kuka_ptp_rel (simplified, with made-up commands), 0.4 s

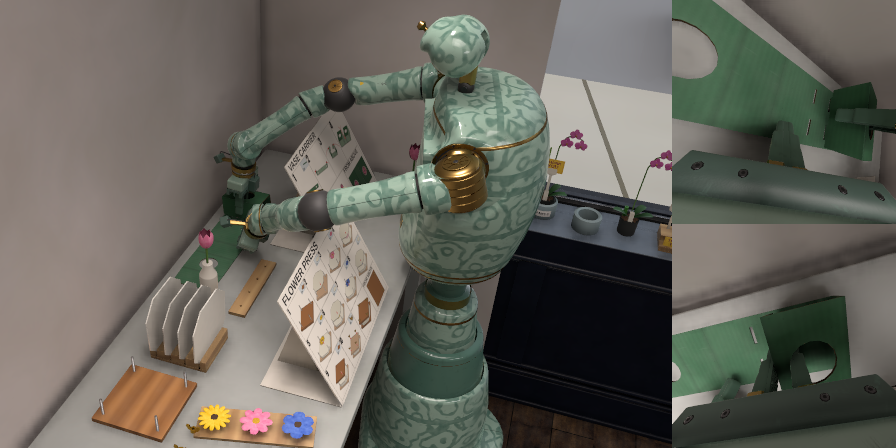R joints 83 7 -122 38 128 -68 60, 601 -157 42, 7 0 -100, -22 -98 -2, 16. L joints 76 4 -121 57 80 -15 73, 575 -45 18, 42 -52 -75, -14 -85 51, 0. Torso joints 429. Base. Camera 187 1600 1303, 6 -81 -59, -99 -11 4

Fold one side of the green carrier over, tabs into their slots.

R: PTP_REL {A1 -1.37, A2 -1.19, A3 0.57, A4 -2.99, A5 0.20, A6 -0.56, A7 -1.21}
R: GRIP(13.1)
L: PTP_REL {A1 -0.01, A2 0.04, A3 0.00, A4 -0.03, A5 0.27, A6 0.05, A7 -0.30}
L: GRIP(0.3)
